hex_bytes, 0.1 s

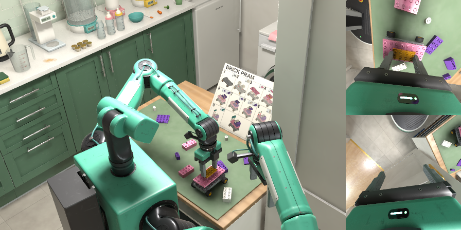R 191 962 932, 0 100 0, -28 0 96, 110. L 49 1219 1306, 0 100 0, 72 0 70, 56. Base. Camera 1314, -5 58 81, 100 8 0

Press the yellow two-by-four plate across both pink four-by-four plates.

80080080080080080000080080080080080080093E800800800
